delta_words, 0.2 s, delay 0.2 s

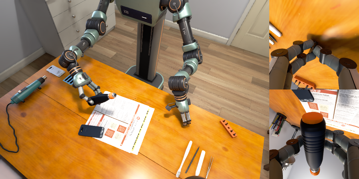R -182 664 465, 56 54 -63, 49 40 78, 29, tips 0 -24 145, 12 22 146, -12 21 146. L 284 780 407, 30 86 -41, -4 44 90, 0, tips 0 6 144, 12 -9 147, -12 -3 144. Camera 799, 2 78 62, 100 -2 0

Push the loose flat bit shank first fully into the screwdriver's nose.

R right 0 tipaway 0 close 15t500528489i500478491m500475489 L right 0 open 1t500496498i500507497m500502499
